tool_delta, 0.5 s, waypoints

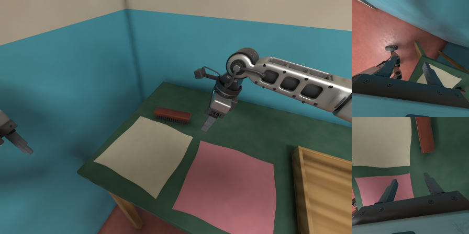R 102 367 373, -27 96 8, 28 0 96, 69. L -368 318 181, 0 100 0, 26 0 97, 69. Base. Camera 476, 0 69 72, 100 0 0

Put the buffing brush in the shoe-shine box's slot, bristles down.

R630569555500508500500 L500500500 B500500500
